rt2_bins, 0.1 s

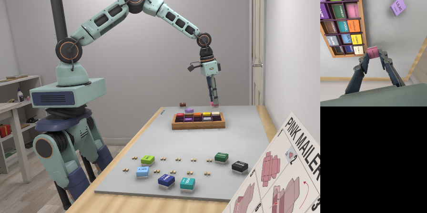R 615 234 100, 13 4 -99, -33 94 0, 33. Base. Camera 706 -1052 401, -26 93 -24, 97 25 -8

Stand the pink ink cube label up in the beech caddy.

0 110 117 128 128 129 119 208 128 128 128
